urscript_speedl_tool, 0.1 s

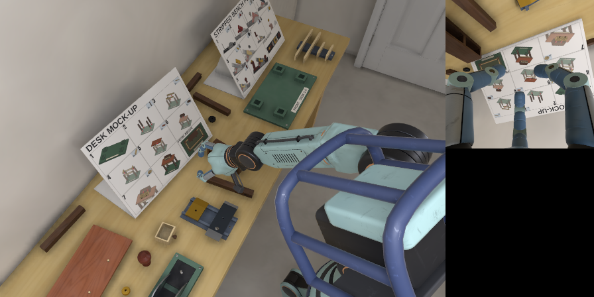R -43 978 662, -50 78 37, -86 -47 -18, 47, tips 0 -32 147, 27 16 147, -27 16 147. Base. Camera 1167, 0 80 59, 100 -1 0

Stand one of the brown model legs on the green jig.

speedl(in_tool([0.000, 0.000, 0.000, 0.00, 0.00, 0.00]), a=5)
rq_move(170)
set_thumb([0.000, 0.000, 0.000])
set_index([0.000, 0.000, 0.000])
set_middle([0.000, 0.000, 0.000])
set_base([0.258, 0.104, 0.30])
